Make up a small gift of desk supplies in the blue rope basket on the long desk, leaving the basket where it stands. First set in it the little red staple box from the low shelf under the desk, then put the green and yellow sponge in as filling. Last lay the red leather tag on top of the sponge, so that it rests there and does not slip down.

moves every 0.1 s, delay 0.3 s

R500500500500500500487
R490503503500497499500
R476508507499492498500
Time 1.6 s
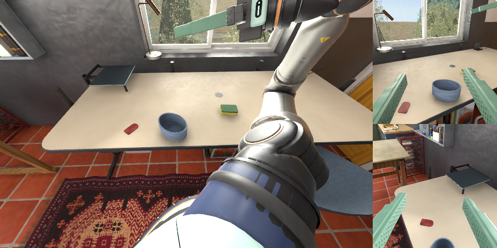C548 R501517333413528540544508589080e577562337 L423542273548506587587488453080e404595177

R464514511499488497500
R456519513500487498500
R454524512501487499500
R455528509502487501500
R457532506502488503500
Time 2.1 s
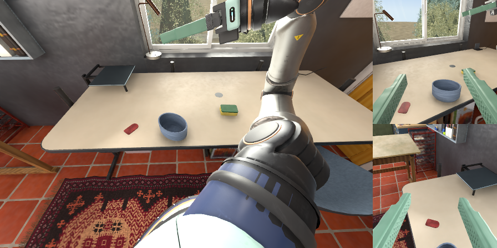C548 R490521337410532528532508594067e576563337 L423542273548506587587488453080e404595177

R459535503503489505500
R463538499504490506500
R467542495504491507500
R473544490504492508500
R479545486504493509500
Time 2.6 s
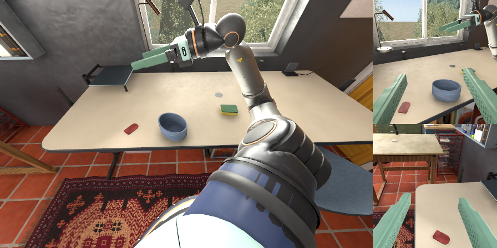C548 R466538341404527509511505599067e570575337 L423542273548506587587488453080e404595177

R484547482504494508500
R489546479504495508500
R494546475504496508500
R499545473505499508500
R504544471505501507500
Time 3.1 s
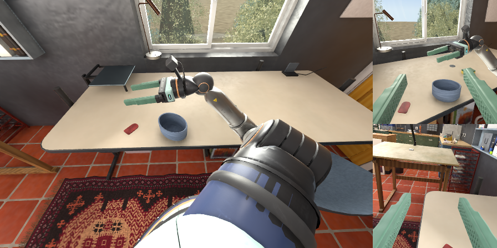C548 R454563334401513497497497600067e565599322 L423542273548506587587488453080e404595177

R509542470504502507500
R515541470503502505500
R521540473502503503500
R526538475501505502500
R531538477500506500500
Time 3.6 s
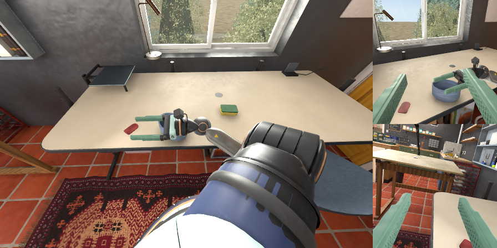C548 R455587319400499498498490599067e575611292 L423542273548506587587488453080e404595177

R535535480500506498500
R537531484499506498500
R533525487499505498500
R526518491499504498500
R515510495
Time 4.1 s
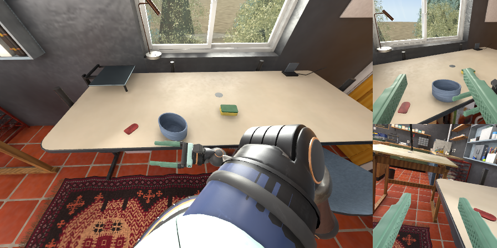C548 R472607307400498508508490599067e585604258 L423542273548506587587488453080e404595177

R506504498500501499500
hold
R500500500
hold
R500501500 L500501500
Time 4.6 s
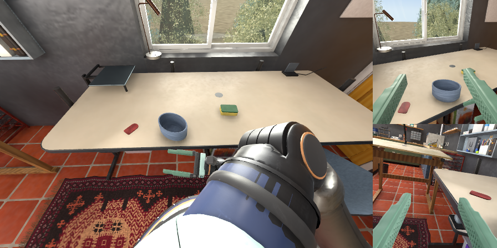C548 R481614303401501514514491599067e586595243 L423542273548506587587488453080e404595177

R500505500e497506498 L500505500e500505500
R500510500e498512498 L500510500e500510500
R499514500e500516500 L500514500e499515501
R500518500e500519500 L500518500e500519500
R500523500e499522500 L500523500e501522499
R500527500e498523500 L500527500e503525498
R500525500e498523500 L500525500e502523499
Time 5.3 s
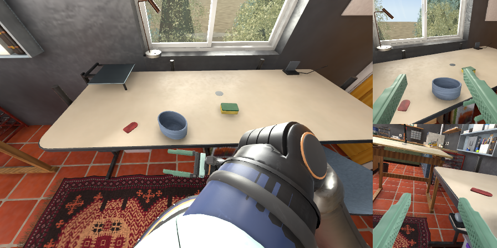C548 R481614303401501514514491599067e586595242 L423542273548506587587488453080e404595177

R500523500e499522500 L500523500e501522499
R500522500e500522500 L500522500e500522500
R500521500e500521500 L500521500e500521500
R500520500e501520500 L500519500e499520501
R500521500e501521500 L500520500e500520500
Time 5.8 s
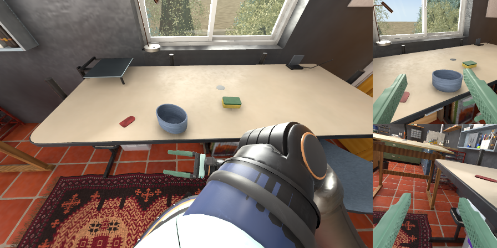C548 R481616303401501514514491599067e585596242 L423544273548506587587488453080e405596176

R500521500e500521500 L500521500e500521500
R500520500e500521500 L500521500e500521500
R500521500e500521500 L500521500e500521500
R500520500e501520500 L500520500e500520500
R500521500e500520500 L500521500e500520500
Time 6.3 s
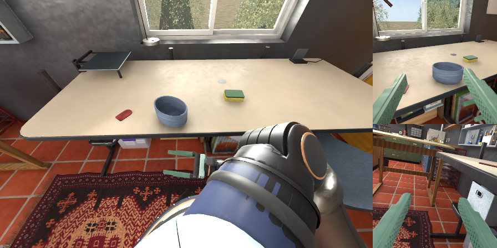C548 R481616303401501514514491599067e585596242 L423544273548506587587488453080e405596176

R500519500e501520500 L500520500e499520500
R500520500e500521500 L500521500e500521500
R500521500e500521500 L500521500e500521500
R500521500e500521500 L500521500e500521500
R500521500e500521500 L500520500e500521500
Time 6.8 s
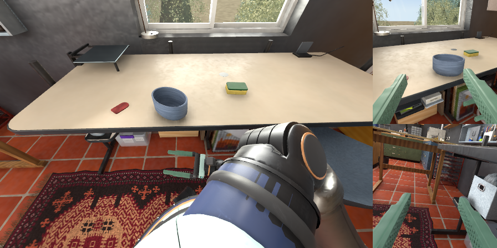C548 R481615303401501514514491599067e585596242 L423544273548506587587488453080e405596176

R500520500e500520500 L500520500e499520500
R500520500e500520500 L500520500e500520500
R500520500e500520500 L500520500e500520500
R500519500e501520500 L500518500e499519501
R500514500e503518501 L500514500e496516503
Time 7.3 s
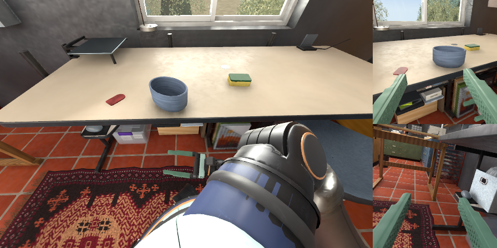C548 R481615303401501514514491599067e585596242 L423544273548506587587488453080e405596176

R500509500e503512501 L500509500e497511502
Re501505500
L500501500
hold
R500501500
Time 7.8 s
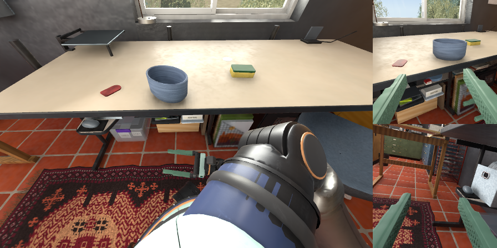C548 R481614303401501514514491599067e586595242 L423542273548506587587488453080e404595177

hold
R501501501
R508502512498504501500
R516504526496508501500
R522506538494512501500
R524508546493515500500
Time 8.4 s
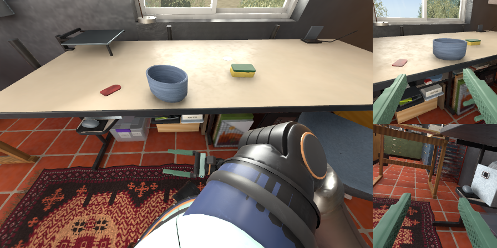C548 R482614304401501514514491599067e586595242 L423542273548506587587488453080e404595177

R523509547493516500500
R521510546493517500500
R518511544493517499500
R516512542494517499500
R514513541495518499500
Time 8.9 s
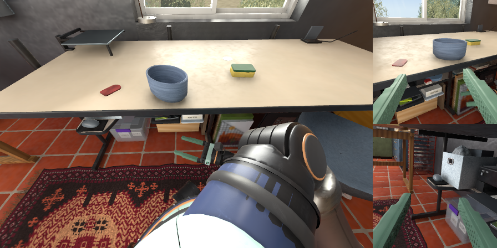C548 R494618326408503538538503592067e584597243 L423542273548506587587488453080e404595177

R511514539495518498500
R509514536496518498500
R508513536497518498500
R507512535498518498500
R506512533498518498500
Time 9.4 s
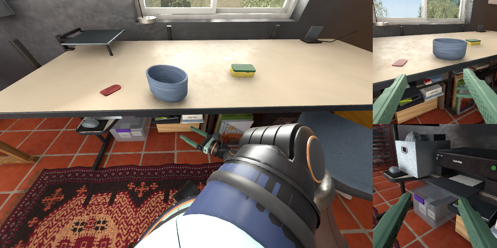C548 R501624349424510565566511575067e582602248 L423542273548506587587488453080e404595177

R506512531499518498500e495511525
R506513531499518497500e487514521
R505513529499518496500e483515521
R503513527499517495500
R502512526498517495500
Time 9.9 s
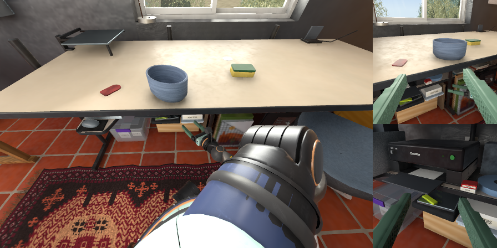C548 R505631367450514586587510549067e580608260 L423542273548506587587488453080e404595177

R500512527498516494500
R496512535496512495500
R492513544495506497500
R490513548494502498500
R491513549493501498500
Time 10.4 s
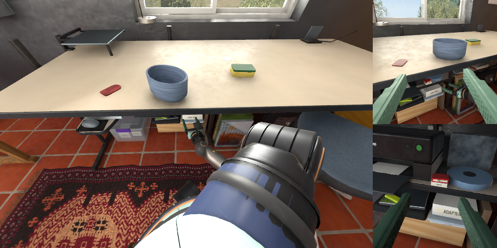C548 R505637382480520596598502520067e568616271 L423542273548506587587488453080e404595177

R491511548493501498500
R491510544494500499500
R494508536495500499500
R496506526496500499500
R497503514497500500500
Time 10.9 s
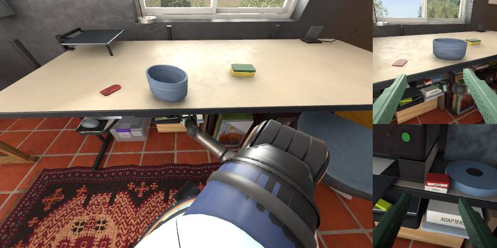C548 R501644408486531594599500515067e557617295 L423542273548506587587488453080e404595177

hold
R500501500
hold
R500501501
R499503510
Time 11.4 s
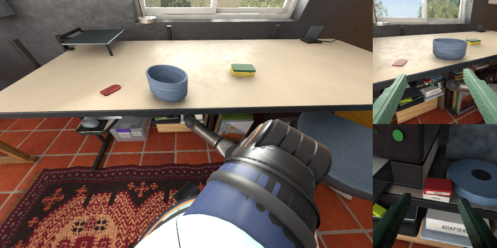C548 R499646418486536592599500515067e552614307 L423542273548506587587488453080e404595177

R499506521500501500500
R500508525
R499508524
R498507521
R498506518
R498506516
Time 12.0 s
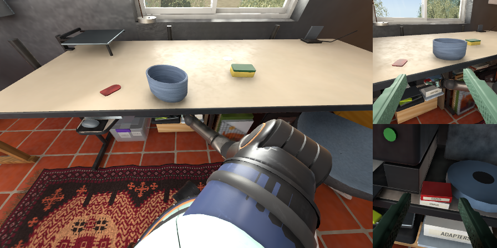C548 R499648425487536592599500514067e547612312 L423542273548506587587488453080e404595177

R498505514
R499503508
R500501503
hold
R500500500500500500473
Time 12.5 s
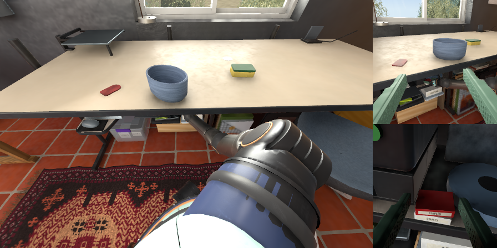C548 R498651435487536592599500514067e537608319 L423542273548506587587488453080e404595177

hold
hold
hold
R500500500
R500495499
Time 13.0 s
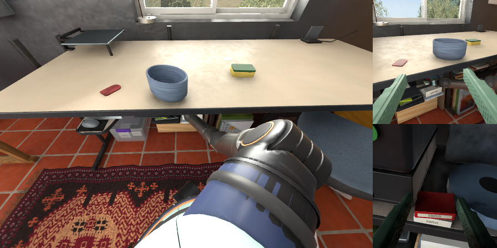C548 R498652436487536592599500514056e536607320 L423542273548506587587488453080e404595177

R500489498e505503496
R501487498e506503496
R500489498e507501498
R500492499e506500500
Re502500500
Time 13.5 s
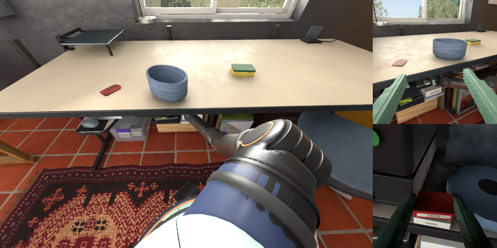C548 R498649436487536592599500514053e538608319 L423542273548506587587488453080e404595177

hold
hold
R502497484501500500500
R504494467
R504493456503498500500
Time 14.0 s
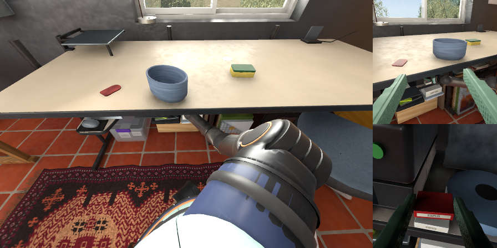C548 R498646435487536592599500514053e540608318 L423542273548506587587488453080e404595177

R502493450505496500500
R498495447507492500500
R495496446508489500500
R493495446509486501500
R493493445508485502500
